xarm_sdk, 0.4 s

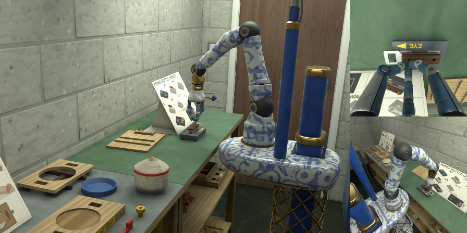R 405 -103 91, 1 0 -100, 47 88 1, 1, tips 0 -9 147, 8 4 147, -7 4 148. Base. Camera -245 1772 619, 36 -90 -26, -92 -38 3
arm.set_servo_cartesian([405.2, -103.5, 90.6, 179.6, 0.8, 152.0])
arm.set_gripper_position(8)
arm.move_thumb(0.0, -8.9, 147.0)
arm.move_index(8.3, 3.6, 147.3)
arm.move_middle(-7.3, 3.7, 147.7)
base.move(0.0, 0.0, 0.0)

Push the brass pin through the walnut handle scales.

arm.set_servo_cartesian([404.9, -103.9, 89.0, 179.6, 0.8, 152.0])
arm.set_gripper_position(2)
arm.move_thumb(0.0, -4.8, 145.0)
arm.move_index(-1.5, -0.1, 142.0)
arm.move_middle(1.9, 0.2, 143.4)
